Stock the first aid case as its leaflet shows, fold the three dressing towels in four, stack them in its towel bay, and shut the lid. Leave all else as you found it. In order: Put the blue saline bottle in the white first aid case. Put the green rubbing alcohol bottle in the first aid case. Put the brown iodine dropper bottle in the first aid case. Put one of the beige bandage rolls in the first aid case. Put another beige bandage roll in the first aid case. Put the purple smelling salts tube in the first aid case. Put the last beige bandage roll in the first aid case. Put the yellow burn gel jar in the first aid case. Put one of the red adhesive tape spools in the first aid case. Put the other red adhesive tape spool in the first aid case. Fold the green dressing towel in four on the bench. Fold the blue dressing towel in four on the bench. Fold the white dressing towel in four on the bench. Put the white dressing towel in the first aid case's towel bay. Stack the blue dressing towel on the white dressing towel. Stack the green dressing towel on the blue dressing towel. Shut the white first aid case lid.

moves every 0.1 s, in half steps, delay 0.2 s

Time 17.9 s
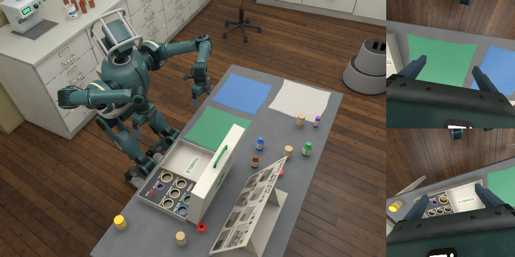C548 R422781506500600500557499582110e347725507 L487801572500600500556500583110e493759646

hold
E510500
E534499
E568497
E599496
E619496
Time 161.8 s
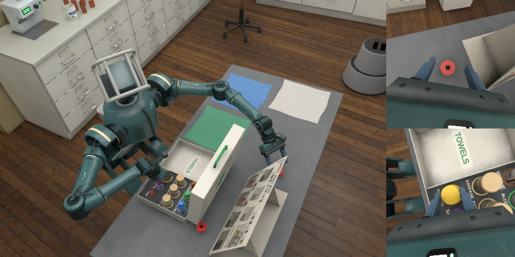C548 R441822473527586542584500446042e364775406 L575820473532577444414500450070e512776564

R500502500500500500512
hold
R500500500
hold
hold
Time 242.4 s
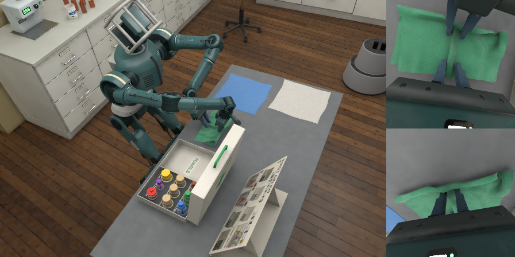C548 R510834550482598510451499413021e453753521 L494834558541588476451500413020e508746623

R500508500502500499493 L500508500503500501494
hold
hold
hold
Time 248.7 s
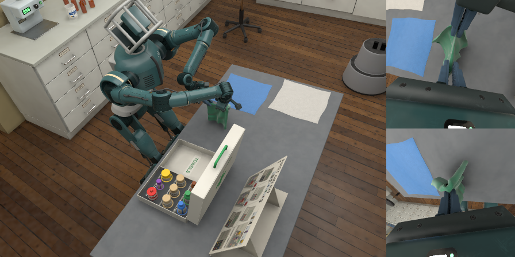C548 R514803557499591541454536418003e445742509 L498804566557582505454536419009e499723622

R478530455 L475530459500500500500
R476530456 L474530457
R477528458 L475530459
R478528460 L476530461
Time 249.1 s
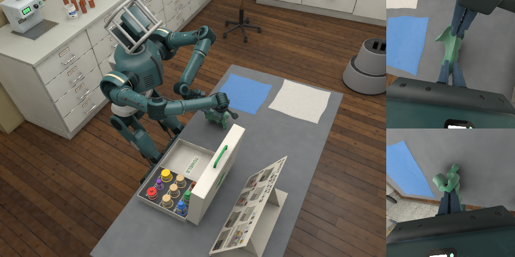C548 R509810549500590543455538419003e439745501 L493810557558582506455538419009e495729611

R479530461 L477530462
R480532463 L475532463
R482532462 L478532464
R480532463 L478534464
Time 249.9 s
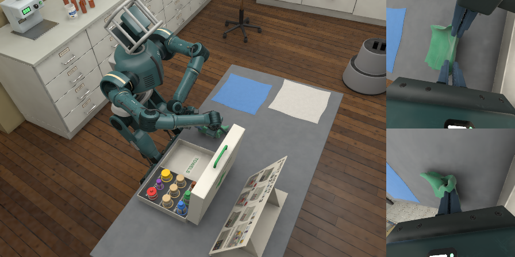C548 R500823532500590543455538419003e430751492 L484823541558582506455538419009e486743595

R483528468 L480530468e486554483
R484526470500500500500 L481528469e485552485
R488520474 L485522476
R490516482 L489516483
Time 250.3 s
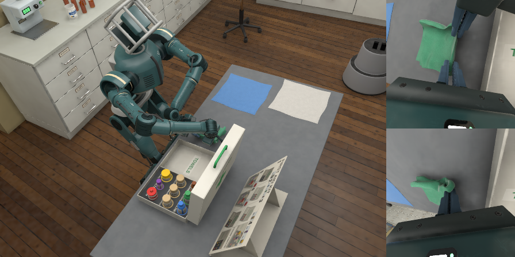C548 R496828526500591542455537419003e427753489 L481829535558582506454538419009e484753592

L493508492
R500504496
R501502497 L499502498
hold
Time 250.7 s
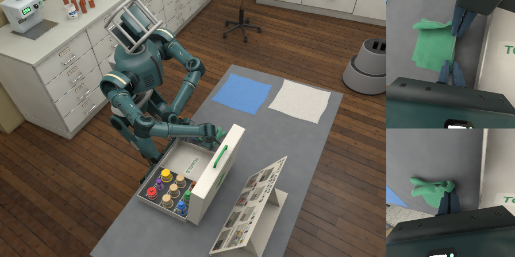C548 R495831523500591541455537419003e425755488 L479832532558581505454538419009e481758589

L499500498501498502500
R499500498501502502516 L500500500501498502513
hold
R498496501501502502516 L500494500498500501509
R496486502496502502500 L499484498495500503500
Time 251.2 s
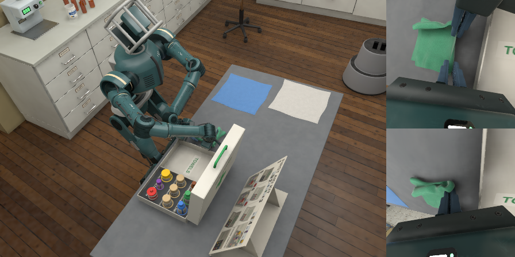C548 R495831523500591541455537418011e425755488 L479832532557582506455538419020e481758589

R495472503492502502506 L497474499491500505504
R493462504489502504500e503460505 L496464502488500507500
R491458505484500504505 L500458509486500508504
R491458509481496503500 L503458519484500509500
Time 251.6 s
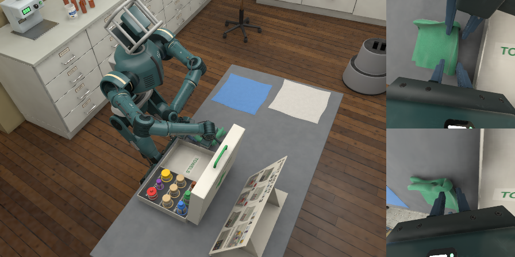C548 R494827523499593537454532418028e425749488 L478827532555584502454532418029e485754592

R491462509480492504500 L508462535482500510500
R492468511480490504500 L515466553482500510500
R494472510480488502505 L519470565484500509505
R492472511479488500500 L520470566484500509500
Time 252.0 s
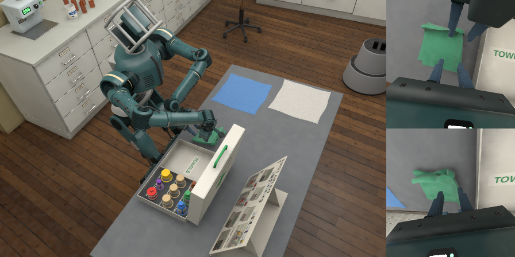C548 R492819525496597525455520413033e425742490 L479819536550586492452520415033e492749599

R491472512479488500500 L521472564484500509500
R491474512482486501500 L524472564487502509500
R490478510487480498504 L526478561491508509504
R490484510493472495500 L533484560502518508500
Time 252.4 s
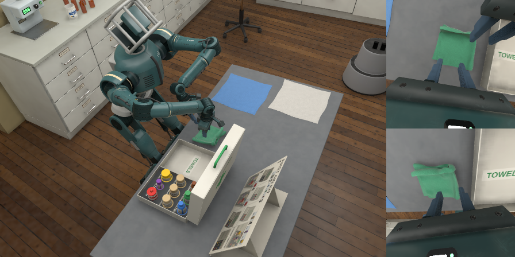C548 R490813527494599509463506407038e427734494 L483813551544588481451505413038e505744617

R489486508497468490500 L537488560507528508503
R487488509500466491500 L538490557508530507500
R486488508500464491505e479490491 L538490557508530507500e510494597
R486490508500464491500e478490489 L539490559508530507500e502494599
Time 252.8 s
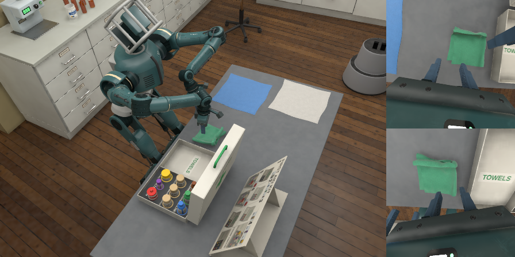C548 R487809529498600501485501401042e425730494 L491808566533591474437500422045e513743644

R486490508500466491500e477494487 L539492559508530507504
R487490509501468490500 L538492557508528507500
R488492507500472491503 L531492549507524505500
R489494506499478494500 L525494537505520504500
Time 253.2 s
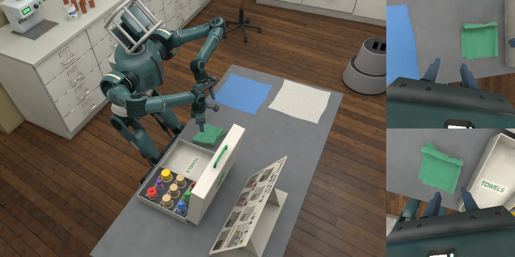C548 R484806531505600501513501401047e420729491 L499806579522594473421501438049e512743666

R493496504501486497500 L515496524504514503500
L508498510
R500500500500498500500
L500500500
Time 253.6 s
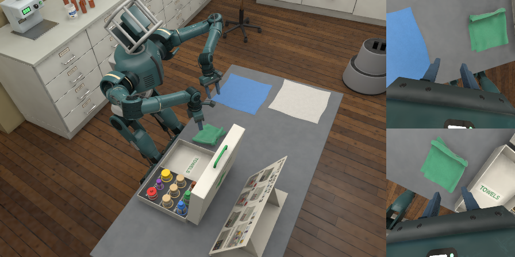C548 R482805532508600502527500404050e418729490 L504805586516595473414500449049e511744673

hold
B500501500
B500504500
B500509500
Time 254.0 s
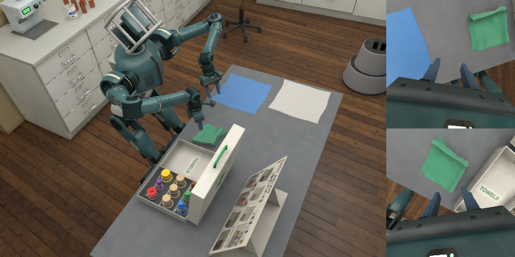C548 R482805532508600502528500404050e418729490 L504805586516595473414500449049e511744673

B500514499
B499519499
B499522499
B499526500
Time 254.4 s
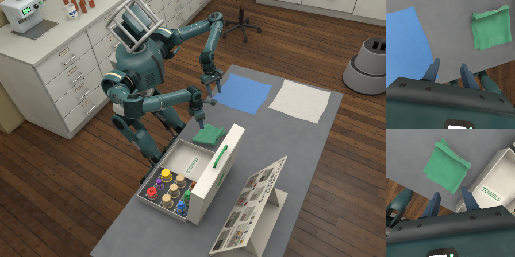C548 R484805536508600502527500404050e420729495 L506805590516595474414500449049e514744678

B500529500
B500532499
B499534498
B499535499
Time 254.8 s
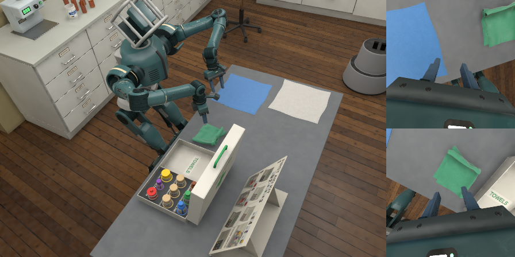C548 R489805545508600502527500404050e424729503 L511805599516595474414500449049e518744686

B499536499
B499536499
B499536499
B499535499
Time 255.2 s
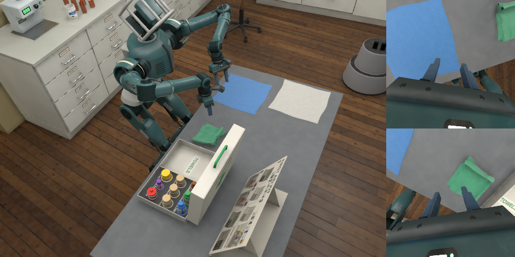C548 R497805561508600502527500404050e433729521 L519805614516595473414500450049e527744703

B499533499
B499531499
B499528499
B500524499
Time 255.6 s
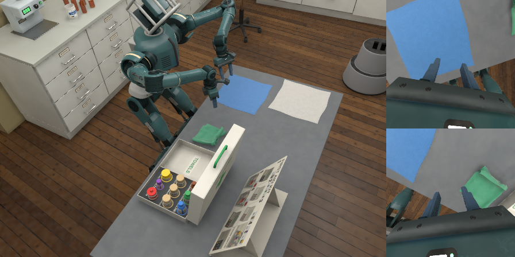C548 R503805574508600502526500404050e439729534 L526805627516595473413500450049e534744716

B500520499
B500517500
B499512500
B499507500
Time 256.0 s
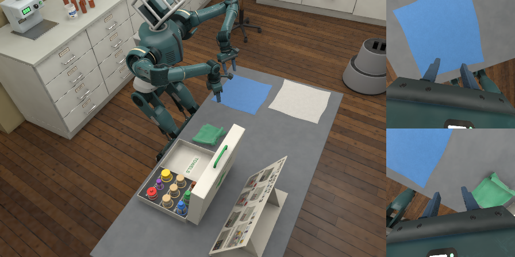C548 R508805583508600502526500403050e444729542 L530805636515595473413500450049e539744724

hold
hold
hold
hold
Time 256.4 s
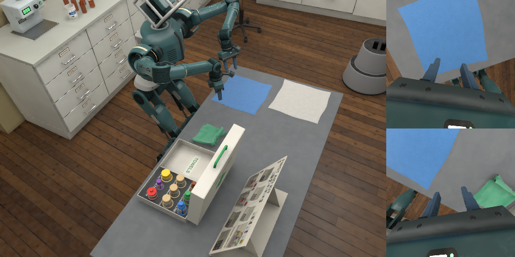C548 R509805585508600502526500404050e444729544 L531805638516595473413500450049e540744726

hold
R506504503500494500500 L508504502503508501500
R513510507500488500500 L517510506504516500500
R519514510500482500500 L526516510505524502500
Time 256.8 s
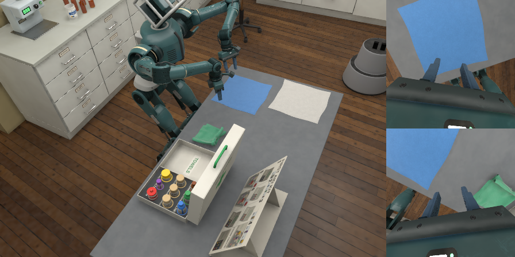C548 R509805585508600502527500404050e444729544 L532805638515595473413500451049e540744726

R525518511500478500500 L535520513507530501500
R527520512500474500500 L538522515509532500500
R527520512500472500500 L538522515510534501500
R527520512499474498500 L540522514510536501500
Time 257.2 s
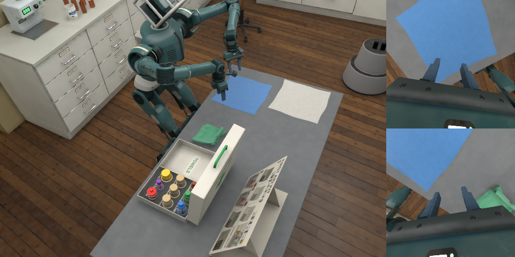C548 R515809588507600504543500410050e450732546 L539809641509597476404502472049e539747729

R527520512499474498500 L540520514507536501500
R528522514500474500500 L540520514507536501500
R527520512502474499500 L538520515509534500500
R526520513502474499500 L540522514509534500500
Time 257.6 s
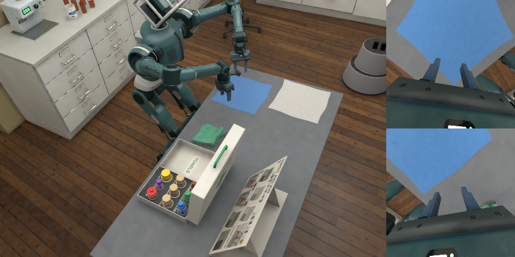C548 R521814591506600505561500421050e457737549 L548814645502598481400502499049e540750729

R526520513499474498500 L538522515510536501500
R525522511499474498500 L535524513510536501500
R521526509500474500500 L531526510507534501500e505504481
R518536508500476500500 L525536507506532499500
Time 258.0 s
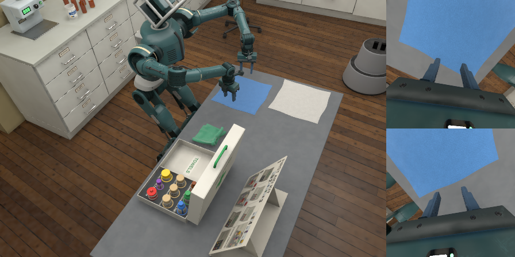C548 R527818594506600506576500435050e462741552 L556819648497599488403500526049e541752726

R516542507500478500500 L520542503503528498500
R511538503500482500500 L513538502502522499500
R506530503499488498500 L507528501501516497500
R503516501499494498500 L503514501501508497500
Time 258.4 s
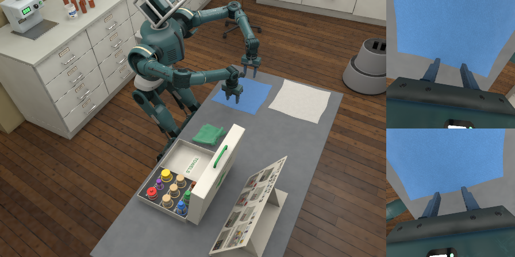C548 R530826595504600507586501449050e466748555 L561827649495600492411499546049e542755723

L500504500
hold
hold
R500504500 L500504500
R500510500 L500510500
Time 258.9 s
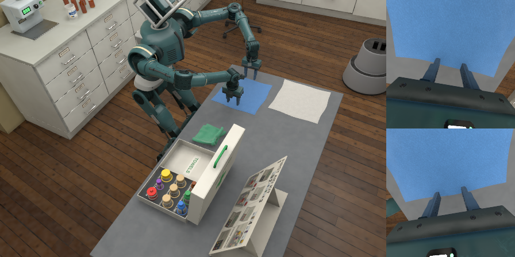C548 R530828595504600507587500451050e467749555 L561829649496600493413500549049e542756722

R500516500 L501516502
R500518500 L501518502
R500520500 L501520502
R500520500 L501520502
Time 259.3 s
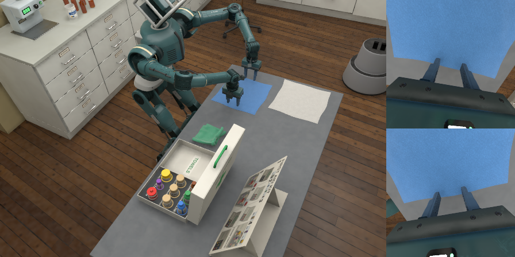C548 R531831595504600507587500451050e467751555 L561832649496600493413500549049e542757722

R500516500 L500516500
R501510502 L500510500
R500506500 L500506500
hold
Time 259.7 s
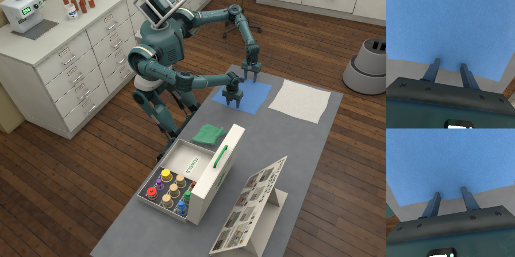C548 R531834595504600507587500451050e468752555 L561835649496600493413500549049e542758722

hold
R500506500501500502494 L500506500500500500495
hold
hold
hold
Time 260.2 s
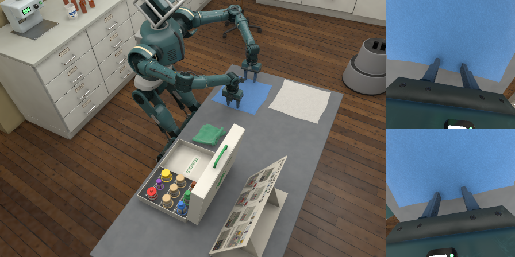C548 R531835595505600507587500451047e468752556 L561835649496600493413500549046e542759722

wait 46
R498508501500500500494 L500506500498500501494
hold
R497508499501500502494 L501506502500500500500
R499508498501500502497
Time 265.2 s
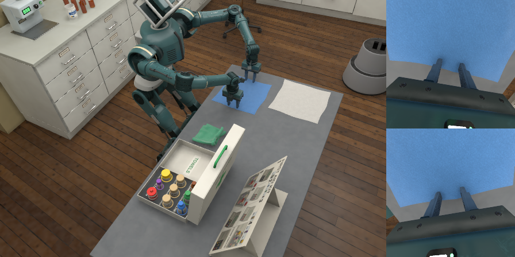C548 R531835595505600507587499451039e468752556 L561835649496600492413500549038e542759722

hold
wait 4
R497508499501500502503
hold
hold
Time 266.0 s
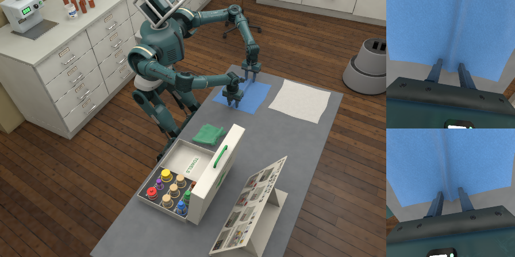C548 R531835595505600507587500451036e468753555 L561835649496600492413500549038e542759722

R500508500500500500497
R500508500500500500490
hold
R497508499501500502509
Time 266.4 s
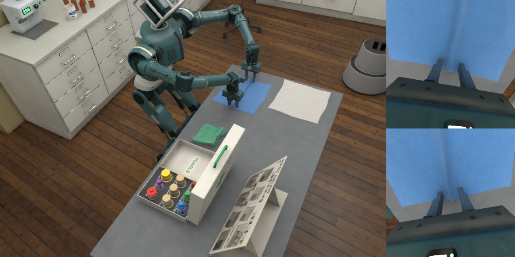C548 R531835595505600507587499451029e467753555 L561835649496600492413500549038e542759722

hold
hold
hold
hold
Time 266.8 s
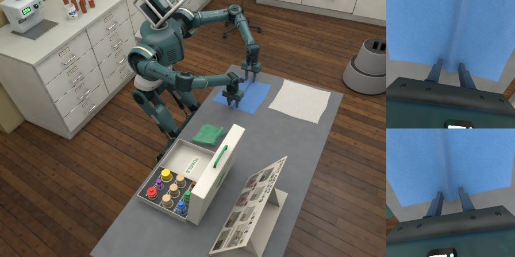C548 R531835595505600508587500451038e467753555 L561835649496600492413500549038e542759722

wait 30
R500508500501500502495 L501506502500500500494
hold
R497508499500500500497
R497508499500500500490
hold
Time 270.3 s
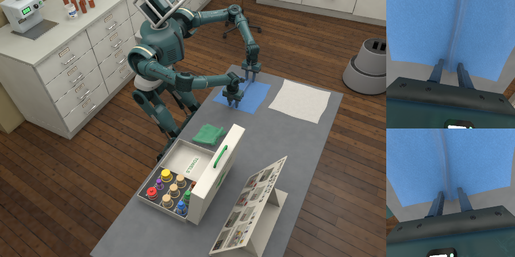C548 R531835595505600508587500451030e467753555 L561835649496600492413500549032e542759722

R498508501499500503509
hold
hold
hold
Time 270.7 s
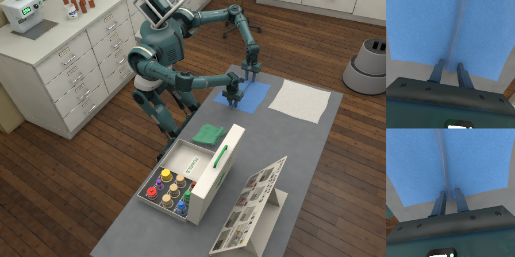C548 R531835595505600507587500451028e468753556 L561835649496600492413500549032e542759722

hold
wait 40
R499508498501500502494 L500506500500500500493
hold
hold
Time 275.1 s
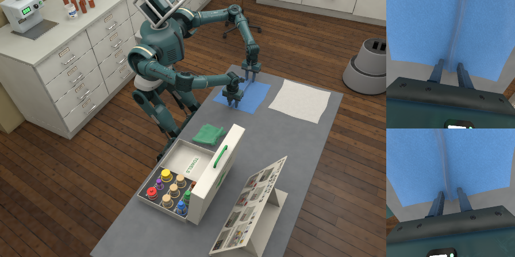C548 R531835595504600507587500451027e468753556 L561835649496600492413500549030e542759722

hold
R497508499500500500494 L500506500500500500494
hold
hold
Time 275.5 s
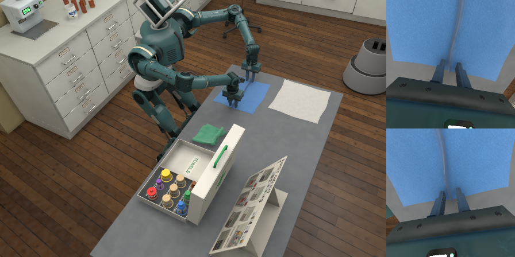C548 R531835595505600507587500451022e468753556 L561835649496600492413500549021e542759722

hold
R497508499501500502494 L501506502500500500494
hold
hold
hold
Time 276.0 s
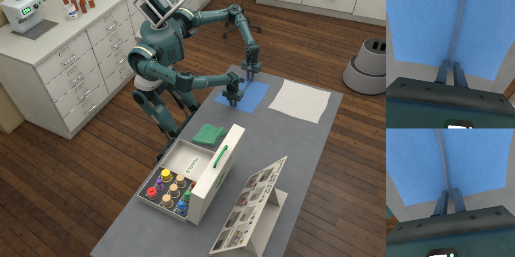C548 R531835595505600508587499451015e467753555 L561835649496600492413501549014e542759722

R500508500501500502494 L500506500501500502495
hold
L500506500500500500497
hold
L501506502500500500506
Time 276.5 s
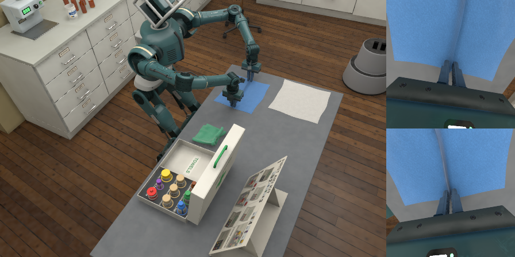C548 R531834595504600508587500451008e468753555 L561835649496600492413500549008e542759722

hold
hold
L498506501501500502497
hold
